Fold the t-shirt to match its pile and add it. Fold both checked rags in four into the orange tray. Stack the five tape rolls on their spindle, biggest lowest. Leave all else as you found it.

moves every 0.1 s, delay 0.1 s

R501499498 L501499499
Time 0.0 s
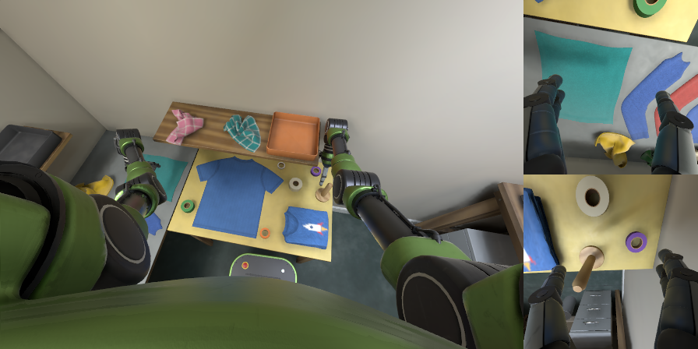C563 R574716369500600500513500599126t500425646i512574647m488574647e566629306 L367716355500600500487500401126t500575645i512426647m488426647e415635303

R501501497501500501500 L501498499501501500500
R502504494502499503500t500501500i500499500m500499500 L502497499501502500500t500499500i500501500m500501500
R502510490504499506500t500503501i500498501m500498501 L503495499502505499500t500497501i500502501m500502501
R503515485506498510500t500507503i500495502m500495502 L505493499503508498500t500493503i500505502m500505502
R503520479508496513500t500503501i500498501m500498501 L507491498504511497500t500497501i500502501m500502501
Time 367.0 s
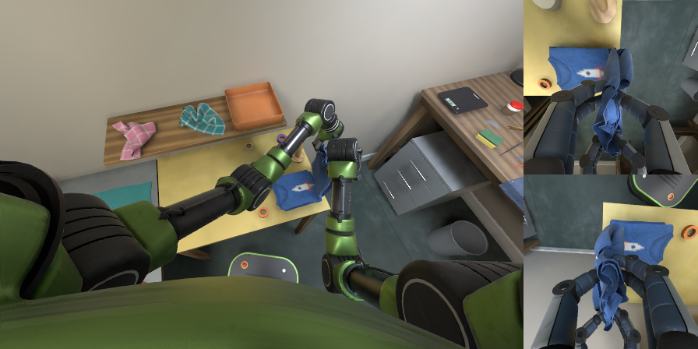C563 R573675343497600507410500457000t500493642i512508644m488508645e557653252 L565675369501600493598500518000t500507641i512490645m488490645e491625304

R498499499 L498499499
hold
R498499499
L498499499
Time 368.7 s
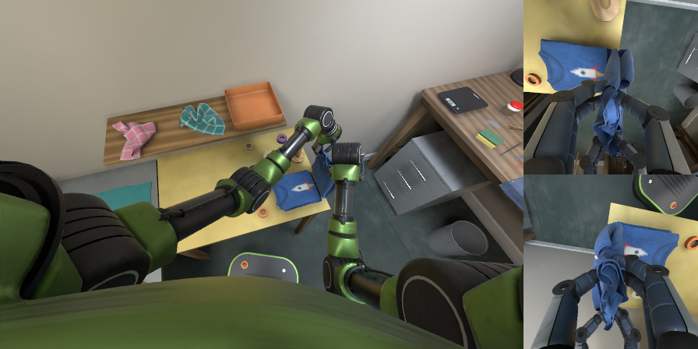C563 R576681344497600507415501447000t500493642i512508644m488508645e557653249 L565681369504600493596498530000t500507641i512490645m488490645e490628302

R485508495503499495500 L483508494502499495500
R482505494503501494500 L481505494502501494500
R480503493503502495500 L481503494502502494500
R479502493503503495500 L481502494501502495500
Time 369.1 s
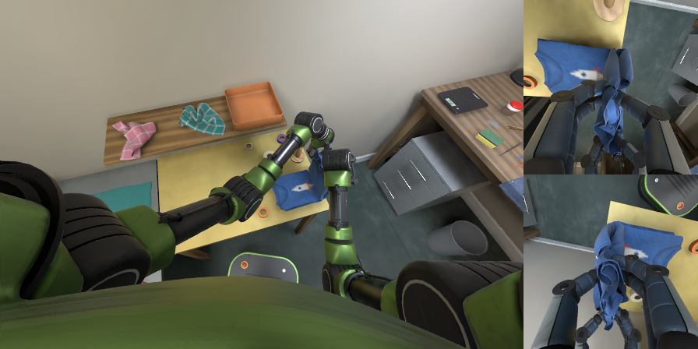C563 R572684343503599510416508447000t500493642i512508644m488508645e557654245 L560684368511599495595491529000t500507641i512490645m488490645e484634297

R479502492503502496500 L482502494501502495500
R479501493503502496500 L482502494501502495500
R479502493503502495500 L481503494501502495500
R479504493503502494500 L481504493502503494500
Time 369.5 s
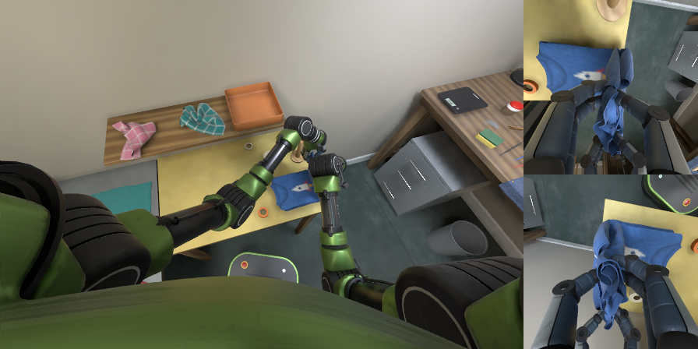C563 R565684341508599514415514449000t500493642i512508644m488508645e557654241 L555685366516599496595486527000t500507641i512490645m488490644e478639294

R479506493503502494500 L481505494502503493500
R480507493504502494500 L482507494502502493500
R481509493504502494500 L483509494501502493500
R482510493504502494500 L484510495501502493500
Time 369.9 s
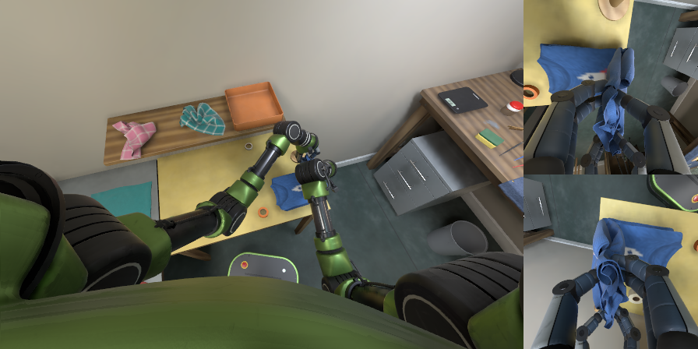C563 R559687339515597517415522452000t500493642i512508644m488508645e557654239 L549687364523597497595478524000t500507641i512490645m488490644e472643289

R482511493503502494500 L485511495502502493500
R483512494503502494500 L484512495502502493500
R483512494503502494500 L484512494502502493500
R483512494503502494500 L484513494501502493500
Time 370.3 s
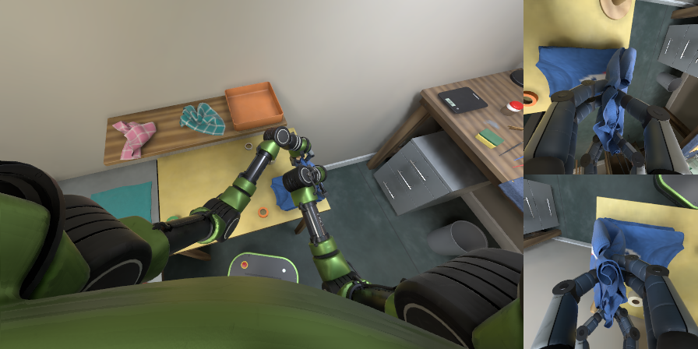C563 R554691337522595520416529455000t500493642i512508644m488508645e558654238 L545691363530595498593471521000t500507641i512490645m488491644e467646285

R483513494503501494500 L485513495501501493500
R484513494504501494500 L486514495501501492500
R484514495504501494500 L486514495502501492500
R485514495504501493500 L486514495502501492500
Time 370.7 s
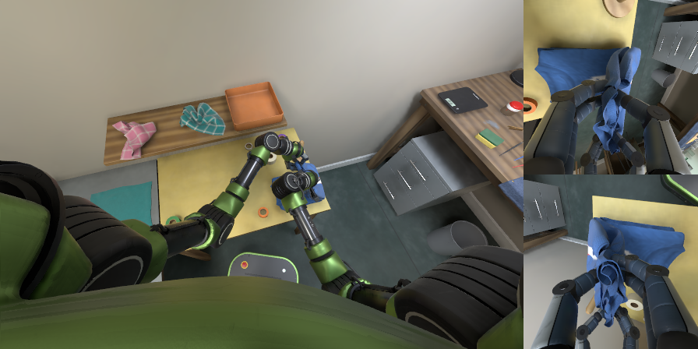C563 R549696336530592524418538458000t500493642i512508644m488508645e558654238 L540696361539592499590462519000t500507641i512490645m488491644e463648282

R485515495503501493500 L486514495502501492500
R486515494503501493500 L486515495501501493500
R486515494504501494500 L487515496501502493500
R486515494504501494500 L487516496501502493500
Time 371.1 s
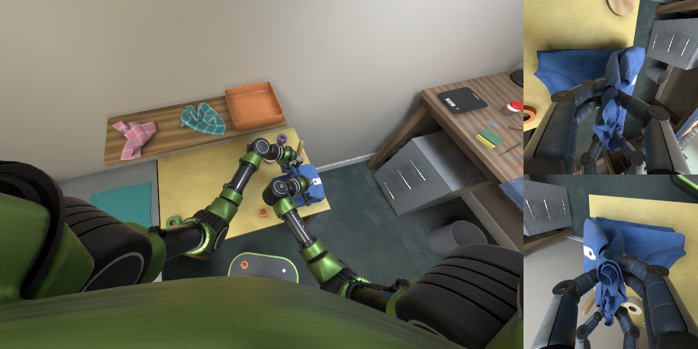C563 R544701334537589527420546460000t500493642i512508644m488508645e557654240 L536701360547588500587454517000t500507641i512490645m488491644e460649279

R486515495504501494500 L488516495501501492500
R487516495504501493500 L488516495502501492500
R487516495504501493500 L487516495502501492500
R487516495504501493500 L487516495502501492500
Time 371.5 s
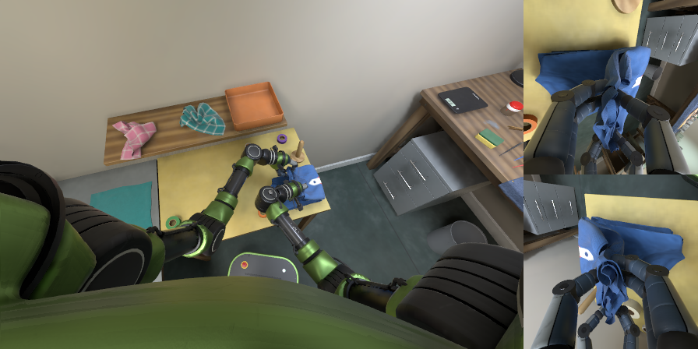C563 R541705333543585530423552463000t500493642i512508644m488508645e555654242 L533705359553585501584447516000t500507641i512490645m488491644e457650277

R487516495504500492500 L487516496501501491500m500513495
R487516495504500492500 L488516496501500491500
R487517495504500492500 L488516496501500491500t500486493
R488517495504500492500 L488517495501500491500
